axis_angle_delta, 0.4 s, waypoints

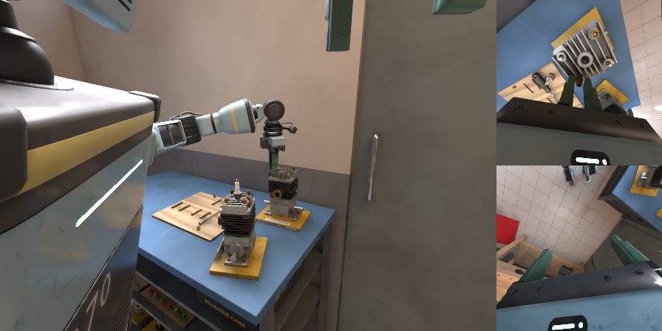R 358 -75 533, 0 0 -100, 0 100 0, 110. L 435 574 215, -1 1 -100, 10 -99 -1, 17. Base. Camera 236 -255 489, 12 95 -30, 99 -14 -4

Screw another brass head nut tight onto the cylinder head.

right position: 0.0 0.0 0.0
left position: -0.1 0.0 0.0; rotation: 0.00 0.00 1.00 28.2
base: 0.0 0.0 0.0
